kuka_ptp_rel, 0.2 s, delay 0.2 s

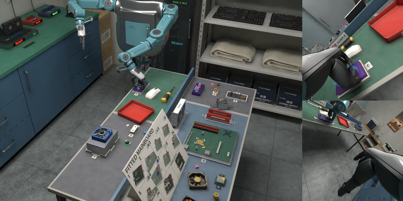R joints 35 88 -26 133 77 -58 23, 406 -310 1012, 0 1 -100, 90 43 0, 72, tips 15 -12 123, 15 106 124, 6 44 74. L joints 83 3 -90 40 52 -101 127, 606 187 872, 0 1 -100, -2 -100 -1, 5, tips 17 -32 106, 18 -59 108, 6 -45 63. Torso joints 306. Base. Camera 2210 804 1987, -77 -26 -58, -32 95 1

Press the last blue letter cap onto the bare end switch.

R: PTP_REL {A1 0.05, A2 -0.09, A3 0.03, A4 0.00, A5 -0.03, A6 -0.12, A7 0.02}
R: GRIP(72.1)
L: PTP_REL {A1 -0.23, A2 0.05, A3 -0.02, A4 -0.09, A5 -0.11, A6 0.25, A7 0.01}
L: GRIP(0.0)
